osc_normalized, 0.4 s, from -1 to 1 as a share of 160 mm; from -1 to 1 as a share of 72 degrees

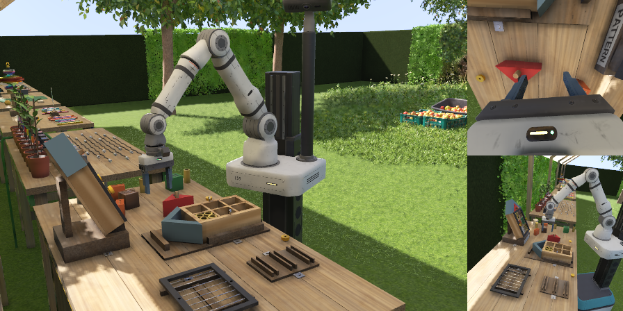R 536 -136 114, 0 1 -100, 94 -33 -1, 74. Base. Camera 1599 877 594, -81 -53 -25, -54 84 -2

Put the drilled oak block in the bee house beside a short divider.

[-0.086, -0.634, 0.015, 0.000, 0.000, 0.049, -0.35, 0.000, 0.000, 0.000]
